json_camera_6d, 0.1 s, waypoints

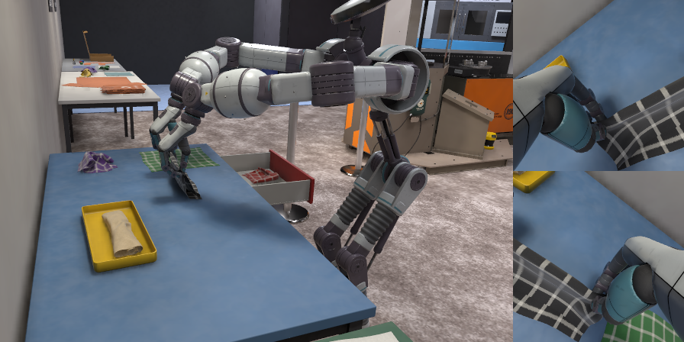R -324 -73 1648, 18 89 41, -91 31 -27, 0, tips 21 51 151, 28 69 154, 5 64 152. L -252 -1 1453, 18 90 39, 91 -30 27, 0, tips 24 -54 151, 31 -72 155, 6 -67 153. Base. Camera 1433, 4 -94 -33
{"right": {"position": [-0.324, -0.073, 1.648], "rotation": [0.370, 0.329, -0.869, -0.912, 0.306, -0.273], "gripper": 0.000, "thumb": [0.021, 0.051, 0.151], "index": [0.028, 0.069, 0.154], "middle": [0.005, 0.064, 0.152]}, "left": {"position": [-0.252, -0.001, 1.453], "rotation": [-0.365, -0.306, 0.879, 0.913, -0.304, 0.273], "gripper": 0.000, "thumb": [0.024, -0.054, 0.151], "index": [0.031, -0.072, 0.155], "middle": [0.006, -0.067, 0.153]}, "base": [0.000, 0.000, 0.000]}

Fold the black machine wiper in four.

{"right": {"position": [-0.331, -0.063, 1.649], "rotation": [0.370, 0.330, -0.868, -0.914, 0.296, -0.277], "gripper": 0.000, "thumb": [0.025, 0.077, 0.140], "index": [0.029, 0.049, 0.146], "middle": [0.006, 0.058, 0.149]}, "left": {"position": [-0.258, 0.009, 1.454], "rotation": [-0.365, -0.306, 0.879, 0.913, -0.304, 0.273], "gripper": 0.000, "thumb": [0.025, -0.077, 0.140], "index": [0.029, -0.052, 0.146], "middle": [0.006, -0.062, 0.150]}, "base": [0.000, 0.000, 0.000]}
